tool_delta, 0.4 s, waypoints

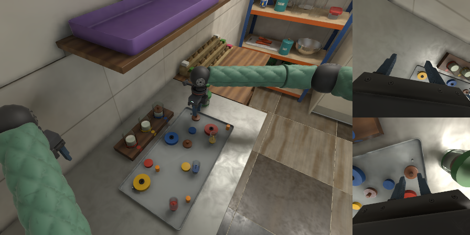R 98 667 671, 0 100 0, 54 0 84, 32. L -369 520 277, -1 100 0, 38 0 93, 75. Base. Camera 725, -1 73 69, 100 1 0

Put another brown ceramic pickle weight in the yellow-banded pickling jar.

R501499527499500499500 L500500500 B500500500
